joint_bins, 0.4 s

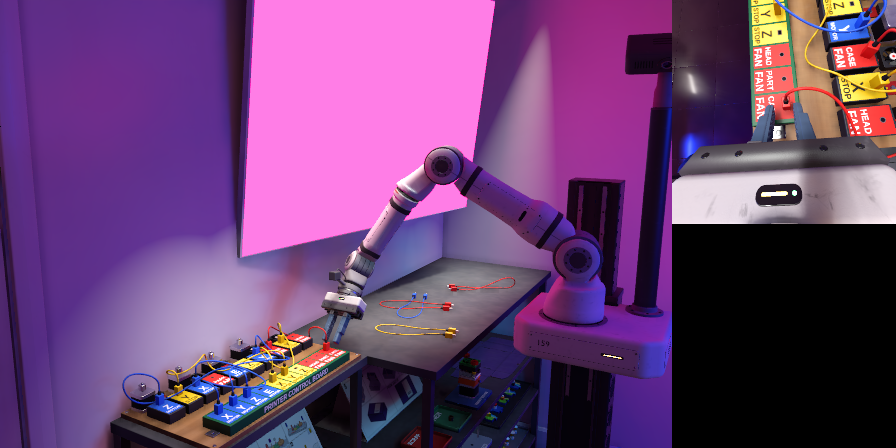R joints 76 52 96 67 44 -130, 343 -554 66, 66 0 -75, -1 -100 -1, 25. Torso joints 557. Base. Camera 1651 300 654, -83 -53 -18, -54 84 0

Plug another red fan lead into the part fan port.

147 104 150 91 130 172 57 128 128 128 128
